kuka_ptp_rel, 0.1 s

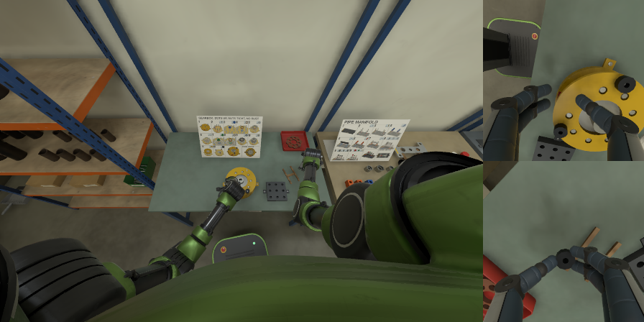R joints 31 12 68 -11 -40 -163, 512 -500 897, 0 0 -100, -74 67 0, 16, tips 0 -16 143, 12 17 146, -12 17 146. L joints -44 -4 91 -31 -60 -126, 406 -24 925, 0 0 -100, 100 2 0, 34, tips 0 26 145, 12 -25 147, -12 -26 146. Torso joints 839. Base. Head -11 60. Camera 98 -14 1828, 49 -9 -87, -19 -98 0

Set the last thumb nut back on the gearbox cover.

R: PTP_REL {A1 -2.58, A2 -1.38, A3 1.99, A4 0.37, A5 -0.78, A6 -0.40}
R: GRIP(1.5)
L: PTP_REL {A1 0.54, A2 -0.40, A3 0.27, A4 0.13, A5 0.28, A6 -0.19}
L: GRIP(34.1)
